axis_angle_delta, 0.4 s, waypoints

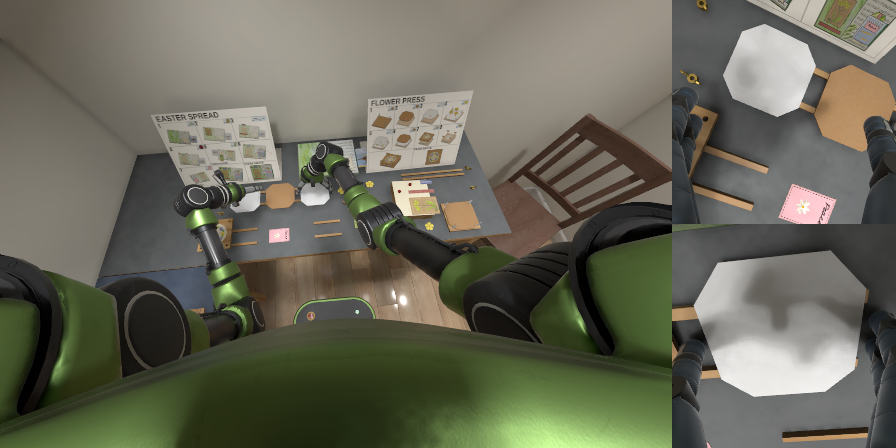R 630 43 20, 0 0 -100, 2 -100 0, 126, tips 0 -75 146, 12 74 147, -12 74 147. L 558 310 131, 47 9 -88, 33 -94 8, 126, tips 0 75 145, 12 -74 147, -12 -74 147. Base. Camera 94 -4 851, 41 -4 -91, -9 -100 0

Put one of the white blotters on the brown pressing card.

right position: 0.0 0.0 -0.5; rotation: 0.44 -0.89 0.15 0.2; gripper: 12.4; thumb: 0.0 0.4 0.0; index: 0.0 -0.4 0.0; middle: 0.0 -0.5 0.0
left position: 0.0 0.0 0.0
base: 0.0 0.0 0.0
